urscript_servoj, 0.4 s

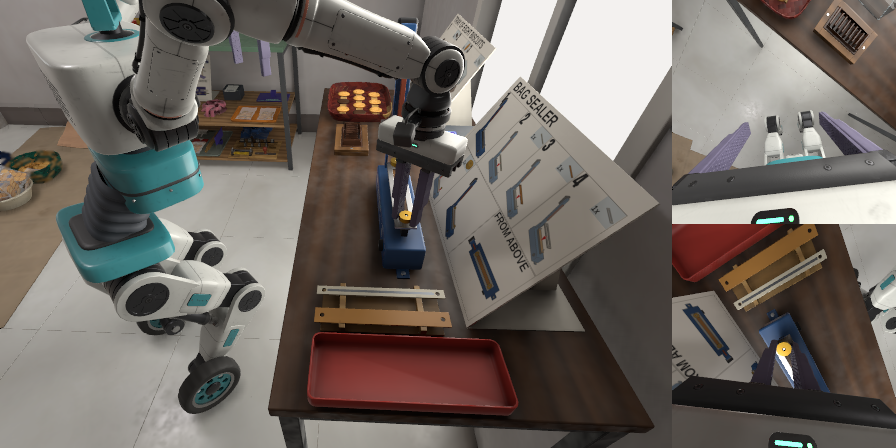R joints 3 136 -34 91 -41 69 147, 309 -596 99, 0 0 -100, -16 99 0, 25. L joints 127 13 -92 90 -54 97 -102, 373 6 210, 0 0 -100, 0 -100 0, 128. Torso joints 214. Base. Camera -115 -870 504, 51 55 -66, 74 -67 1
servoj([0.0512, 2.3651, -0.5913, 1.5909, -0.7157, 1.2028, 2.5601]) # right
rq_move(204) # right
servoj([2.2130, 0.2317, -1.5985, 1.5641, -0.9441, 1.6898, -1.7791]) # left
rq_move(0) # left
set_torso([0.214])
set_base([0.000, 0.000, 0.0000])

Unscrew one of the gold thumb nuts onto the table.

servoj([0.1322, 2.2824, -0.5477, 1.5929, -0.8400, 1.2750, 2.1710]) # right
rq_move(224) # right
servoj([2.2137, 0.2323, -1.5980, 1.5635, -0.9435, 1.6908, -1.7797]) # left
set_base([0.000, 0.000, -0.0003])
